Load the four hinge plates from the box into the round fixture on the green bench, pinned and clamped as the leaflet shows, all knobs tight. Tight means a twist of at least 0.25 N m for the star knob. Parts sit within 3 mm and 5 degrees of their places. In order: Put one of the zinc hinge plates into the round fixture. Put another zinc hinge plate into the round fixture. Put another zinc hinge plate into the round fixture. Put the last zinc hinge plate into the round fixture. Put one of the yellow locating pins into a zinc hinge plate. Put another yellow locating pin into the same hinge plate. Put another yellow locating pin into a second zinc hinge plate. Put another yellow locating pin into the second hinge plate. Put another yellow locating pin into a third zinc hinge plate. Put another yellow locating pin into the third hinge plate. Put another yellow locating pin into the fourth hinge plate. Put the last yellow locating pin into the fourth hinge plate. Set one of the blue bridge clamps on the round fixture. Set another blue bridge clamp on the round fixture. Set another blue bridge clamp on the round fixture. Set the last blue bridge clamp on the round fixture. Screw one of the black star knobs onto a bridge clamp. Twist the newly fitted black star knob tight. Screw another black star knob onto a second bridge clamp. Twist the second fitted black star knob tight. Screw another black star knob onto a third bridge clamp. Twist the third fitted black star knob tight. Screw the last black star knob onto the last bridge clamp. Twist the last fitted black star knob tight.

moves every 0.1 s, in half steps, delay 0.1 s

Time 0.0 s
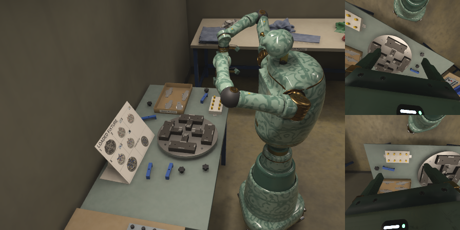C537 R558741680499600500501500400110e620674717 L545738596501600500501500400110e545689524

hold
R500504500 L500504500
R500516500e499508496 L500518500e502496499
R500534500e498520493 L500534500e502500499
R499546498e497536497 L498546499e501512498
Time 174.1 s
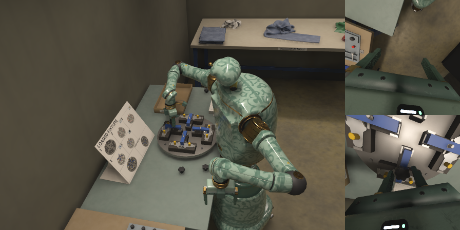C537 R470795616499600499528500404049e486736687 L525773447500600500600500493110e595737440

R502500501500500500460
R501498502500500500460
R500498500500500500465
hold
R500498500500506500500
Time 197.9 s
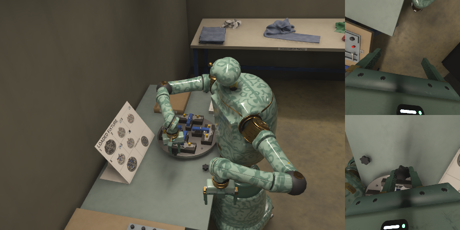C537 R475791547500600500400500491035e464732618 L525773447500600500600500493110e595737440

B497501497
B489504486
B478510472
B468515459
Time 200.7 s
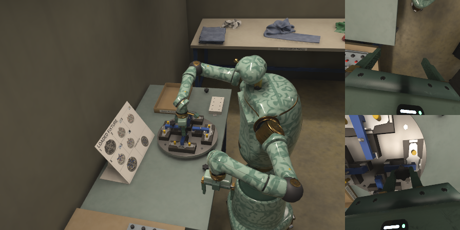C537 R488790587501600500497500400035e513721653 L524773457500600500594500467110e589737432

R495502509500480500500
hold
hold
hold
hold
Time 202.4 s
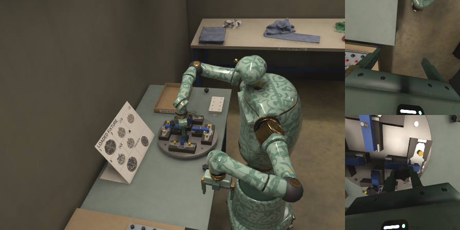C537 R487794589499600500511500401035e513722655 L523773457500600500594500467110e589737432

hold
hold
R502500501501538498500e499516504
R502500501500576500500
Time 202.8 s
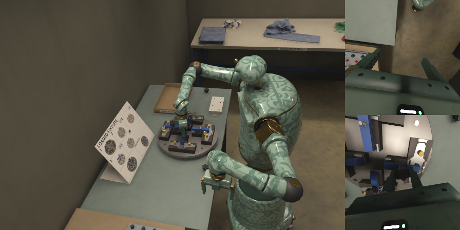C537 R487794589498600500508500400035e513723655 L523773457500600500594500467110e589737432

R504500501500598500500
R504500501498606499500
R504500501498610499500
R504500501498612499500
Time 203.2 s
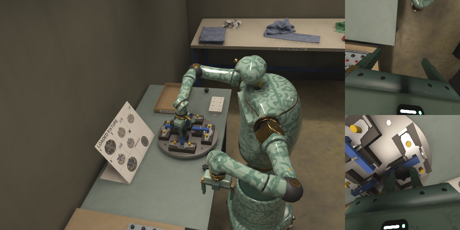C537 R487794589499600500439499421035e513727656 L523773457500600500594500467110e589737432

R502500499498612499500
R502500499498612499500
R502500499498612499500
R502500499499612502500
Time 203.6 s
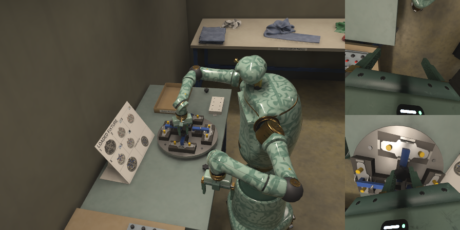C537 R487794589499600500400499492035e513731656 L523773457500600500594500467110e589737432

R502500499499610502500
R502500499499610502500
R502500499499612502500
R502500499499612502500
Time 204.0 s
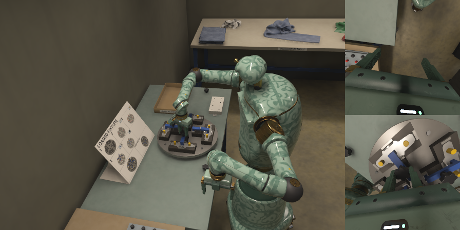C537 R487794589500600500427500568035e513735657 L523773457500600500594500467110e589737432

R502500499499610502500e501532502
R502500499499612502500
R502500499499612502500
R502500499499612502500
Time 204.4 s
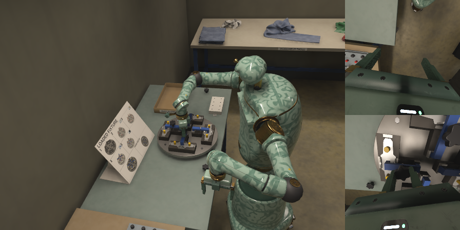C537 R487794589500600500502500600035e513741657 L523773457500600500594500467110e589737432

R502500499499610502500
R502500501500610500500
R502500501500612500500
R502500501500612500500
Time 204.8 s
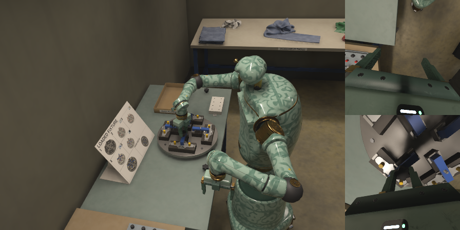C537 R487795589499600499575501567035e514747657 L523773457500600500594500467110e589737432

R502500501500612500500
R502500501500610500500e501510496
R502500501500602500500
R504500501500586500500
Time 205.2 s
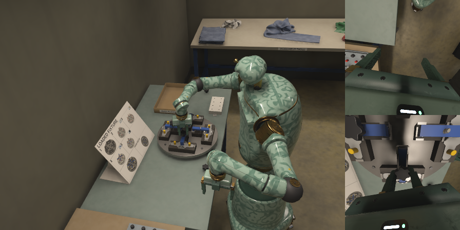C537 R487795589499600499600501490035e514751656 L523773457500600500594500467110e589737432

R504500501500552500500
R504500501500520500500
hold
hold
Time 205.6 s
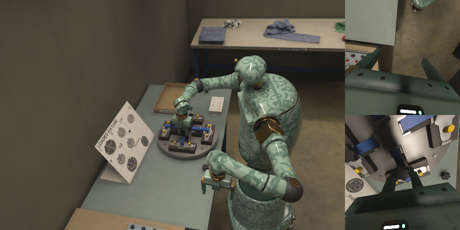C537 R487795589499600499591501459035e515753656 L523773457500600500594500467110e589737432

R504500501500498500514
hold
hold
hold
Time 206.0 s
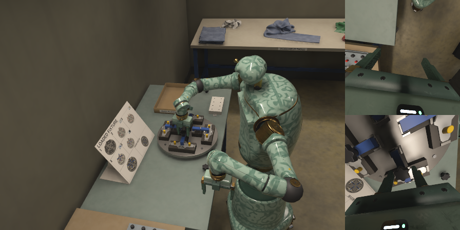C537 R487795589499600499591501459049e515754656 L524773457500600500594500467110e589737432

R500498500500494500500
R500498500500464500500
R500498500502428501500
R500498500500406500500
